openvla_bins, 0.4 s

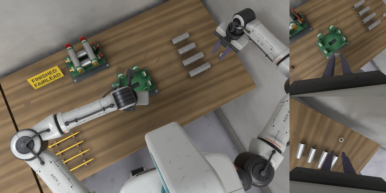R 339 -195 1126, -7 33 94, 71 68 -18, 32. L -36 9 1008, 11 2 99, 99 -3 -11, 23. Base. Camera 1128, -1 -24 -97

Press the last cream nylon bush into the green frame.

159 117 156 145 139 118 65 126 133 129 101 110 81 1 128 128 128
